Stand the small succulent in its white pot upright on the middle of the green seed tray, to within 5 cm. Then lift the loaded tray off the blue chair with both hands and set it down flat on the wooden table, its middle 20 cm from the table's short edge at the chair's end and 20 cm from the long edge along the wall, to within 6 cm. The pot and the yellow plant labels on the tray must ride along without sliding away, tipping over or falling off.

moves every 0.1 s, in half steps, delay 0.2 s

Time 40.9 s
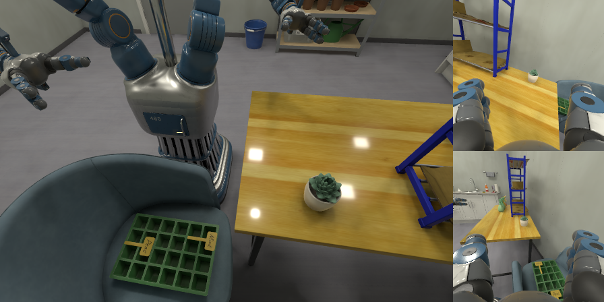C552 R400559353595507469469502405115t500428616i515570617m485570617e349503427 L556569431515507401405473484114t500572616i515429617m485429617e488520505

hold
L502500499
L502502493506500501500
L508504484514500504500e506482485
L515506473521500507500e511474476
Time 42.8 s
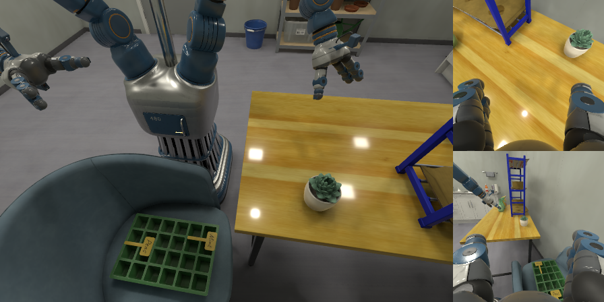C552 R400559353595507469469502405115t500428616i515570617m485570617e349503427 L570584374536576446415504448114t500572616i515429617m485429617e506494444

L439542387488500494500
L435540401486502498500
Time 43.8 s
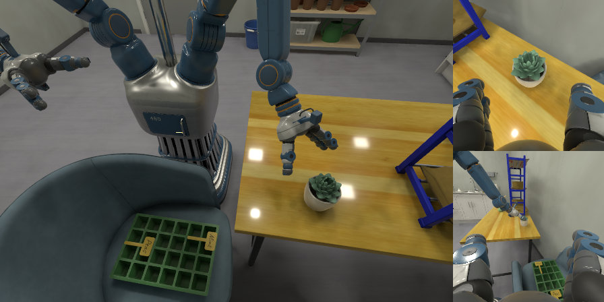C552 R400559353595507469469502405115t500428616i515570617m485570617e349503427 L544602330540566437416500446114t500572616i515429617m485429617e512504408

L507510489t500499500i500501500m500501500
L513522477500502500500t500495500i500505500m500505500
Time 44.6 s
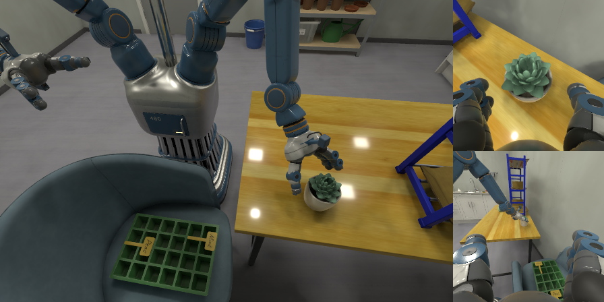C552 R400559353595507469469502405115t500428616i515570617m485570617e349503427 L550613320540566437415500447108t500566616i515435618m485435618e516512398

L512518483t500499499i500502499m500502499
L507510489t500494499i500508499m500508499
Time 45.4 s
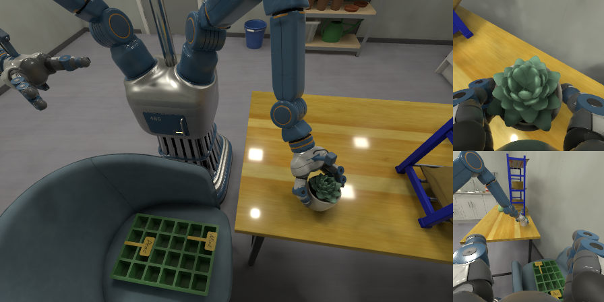C552 R400559353595507469469502405115t500428616i515570617m485570617e349503427 L554619314540566436415500447077t500551616i515451617m485451617e519519391

L498498501t500488499i500510500m500510500
Lt500483497i500517498m500516498
hold
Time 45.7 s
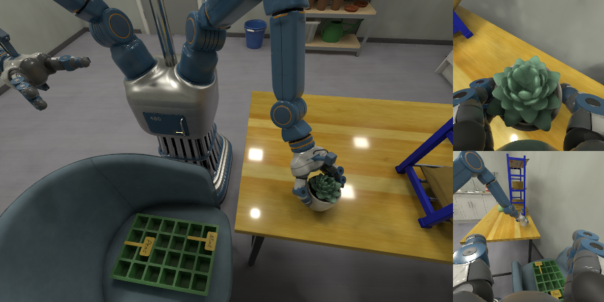C552 R400559353595507469469502405115t500428616i515570617m485570617e349503427 L553619314540566436415500447076t500549616i515450618m485451617e519519391

Lt500482497i500517498m500517498
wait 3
L500496500
hold
hold
L497480502
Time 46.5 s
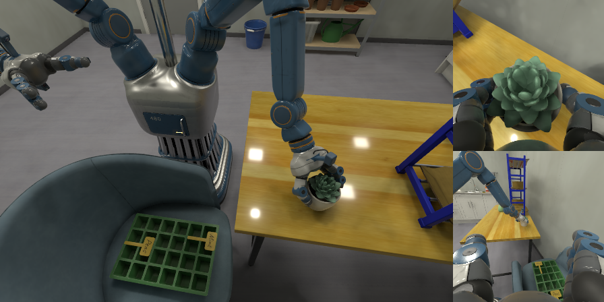C552 R400559353595507469469502405115t500428616i515570617m485570617e349503427 L553619314540566437415500447074t500549616i515452617m484452617e519519391

L491462502
L479444499
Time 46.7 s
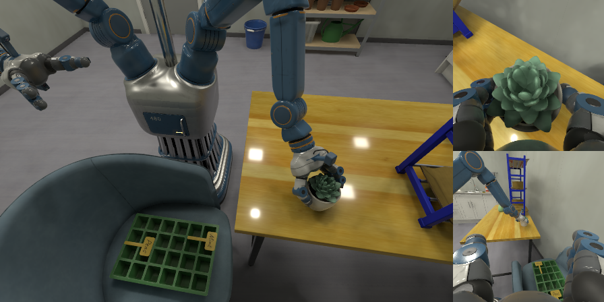C552 R400559353595507469469502405115t500428616i515570617m485570617e349503427 L553618314540566437415500447074t500549616i515452617m484452617e519519391

L462436497500502500500
L435446492500508500500i500516498m502516498
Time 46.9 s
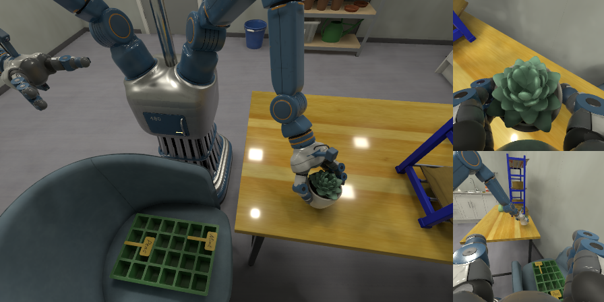C552 R400559353595507469469502405115t500428616i515570617m485570617e349503427 L552613314540566437415500447074t500549616i515452617m484452617e517517393

L415464488500512500500
L404482484500514500500
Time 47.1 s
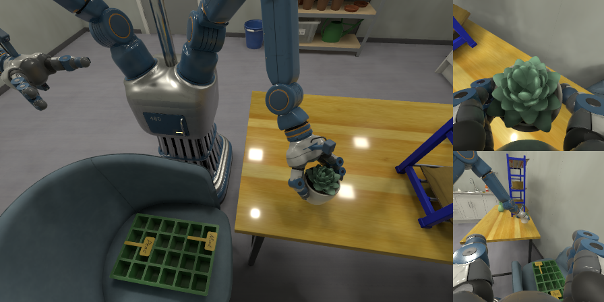C552 R400559353595507469469502405115t500428616i515570617m485570617e349503427 L547606314539566436414500448074t500549616i515452617m484452617e513512395

L400494482500516500500
L400498482500518500500
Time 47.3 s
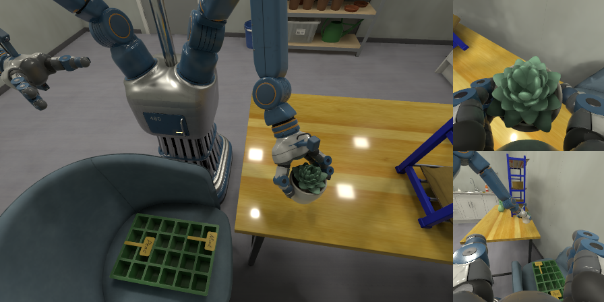C552 R400559353595507469469502405115t500428616i515570617m485570617e349503427 L536603312535566434412500453074t500549616i515452617m484452617e509508397

L400498482500520500500
L400498482500520500500
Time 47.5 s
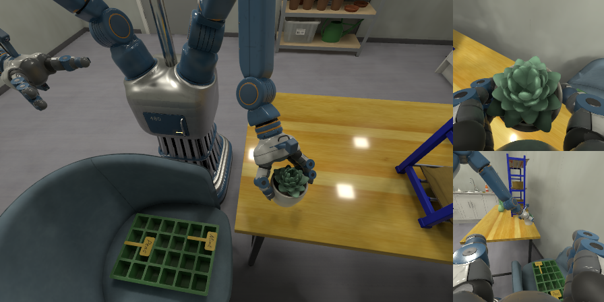C552 R400559353595507469469502405115t500428616i515570617m485570617e349503427 L525603310531566432409500459074t500549616i515452617m484452617e506507396

L400498482500522500500
L398498483498522501500
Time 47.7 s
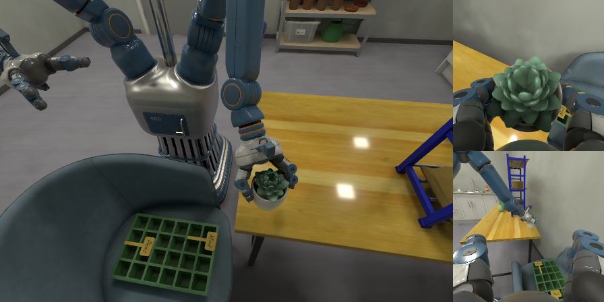C552 R400559353595507469469502405115t500428616i515570617m485570617e349503427 L514603308526566430406500466074t500549616i515452617m484452617e503507395

L400498482498522501500
L400498482500524500500
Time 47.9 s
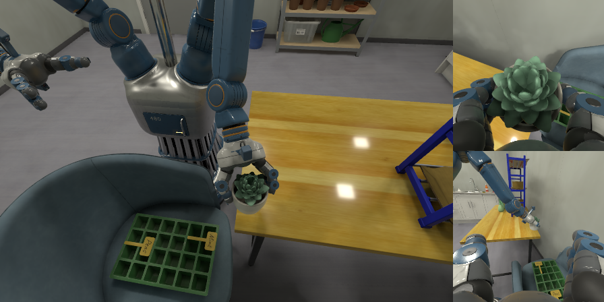C552 R400559353595507469469502405115t500428616i515570617m485570617e349503427 L502603306519566428403500474074t500549616i515452617m484452617e500507393

L400500482500524500500
L400504482500524500500
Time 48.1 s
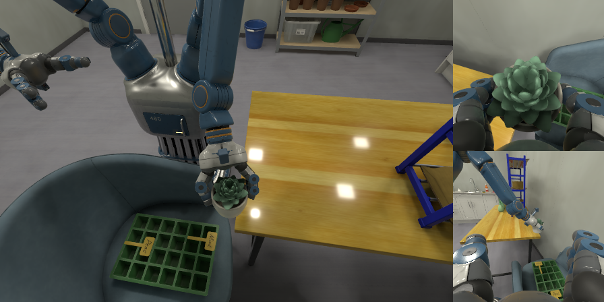C552 R400559353595507469469502405115t500428616i515570617m485570617e349503427 L491603304513566426402500483074t500549616i515452617m484452617e497507392

L401510484500524500500
L404520484498524501500
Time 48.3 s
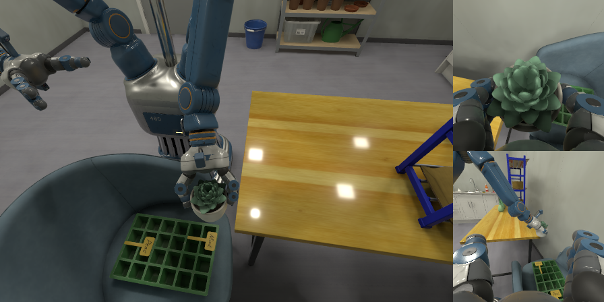C552 R400559353595507469469502405115t500428616i515570617m485570617e349503427 L480604302506566425400500492074t500549616i515452617m485452617e494508389

L409532485498524501500
L416548484500522500500
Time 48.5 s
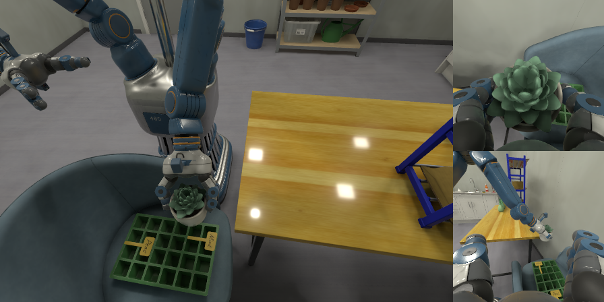C552 R400559353595507469469502405115t500428616i515570617m485570617e349503427 L469606300499566425400500501074t500549616i515452617m485452617e490509386

L425562488500522500500
L440576491500522500500
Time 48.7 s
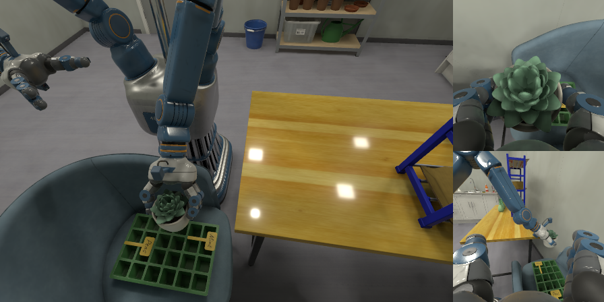C552 R400559353595507469469502405115t500428616i515570617m485570617e349503427 L459610298492566425401500510074t500549616i515452617m485452617e488513382

L457586493500520500500
L466592496498518501500
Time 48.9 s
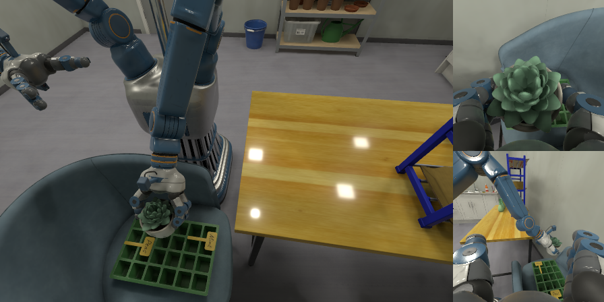C552 R400559353595507469469502405115t500428616i515570617m485570617e349503427 L450618297486566426402500519074t500549616i515452617m485452617e486519376

L470596498498516501500
L475598497500514500500
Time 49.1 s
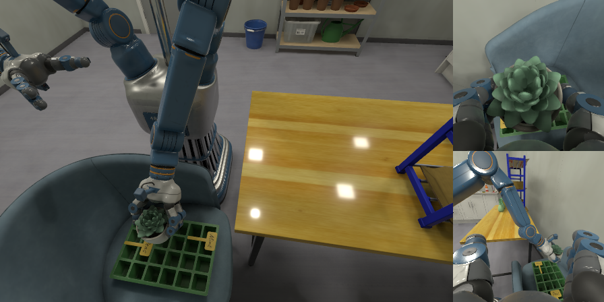C552 R400559353595507469469502405115t500428616i515570617m485570617e349503427 L446628296481566428403500526074t500549616i515452617m485452617e485527370

L480598498500514500500
L489592499
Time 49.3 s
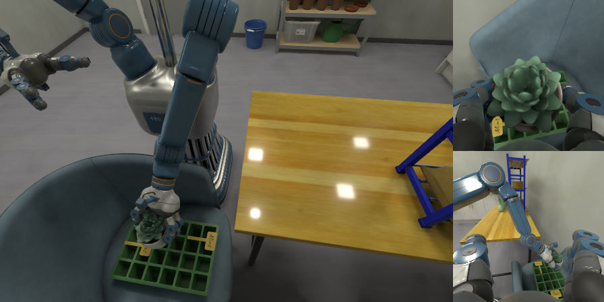C552 R400559353595507469469502405115t500428616i515570617m485570617e349503427 L442640295476566429405500532074t500549616i515452617m485452617e486536365

L496584501498504501500
L497572502e494566487
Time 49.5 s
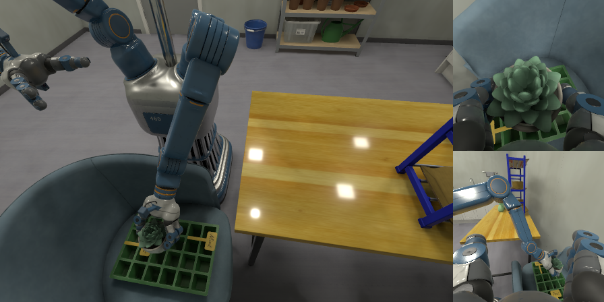C552 R400559353595507469469502405115t500428616i515570617m485570617e349503427 L440651295473566430407500536074t500549616i515452617m485452617e486547361

L501560502e493556491
L501544502
